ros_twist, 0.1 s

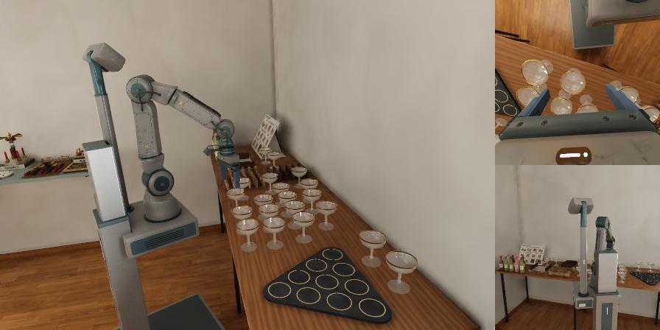R 314 -175 241, 0 0 -100, 0 100 0, 110. Base. Camera -260 -1317 729, 48 82 -31, 85 -52 -6

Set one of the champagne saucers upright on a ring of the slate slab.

twist: {linear: {x: 0.086, y: 0.103, z: -0.033}, angular: {x: 0.00, y: 0.00, z: 0.00}}
gripper: {position: 0.110}
cmd_vel: {linear: {x: 0.000, y: 0.000}, angular: {z: 0.00}}
